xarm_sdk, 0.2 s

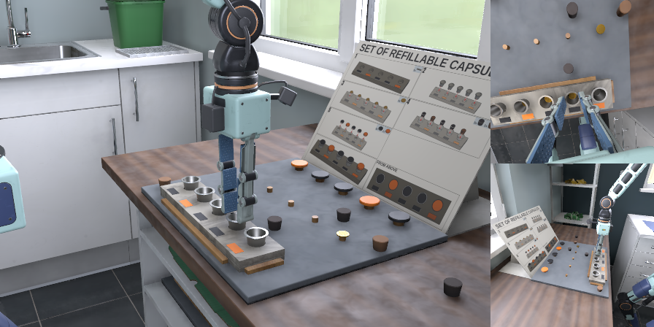R 407 -135 71, 0 0 -100, -1 -100 0, 32. Camera -34 -797 424, 53 77 -34, 82 -57 0
arm.set_servo_cartesian([406.6, -135.2, 70.7, -179.9, -0.1, -0.4])
arm.set_gripper_position(199)

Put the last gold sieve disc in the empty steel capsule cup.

arm.set_servo_cartesian([410.8, -138.0, 84.7, -179.9, -0.2, -0.4])
arm.set_gripper_position(224)
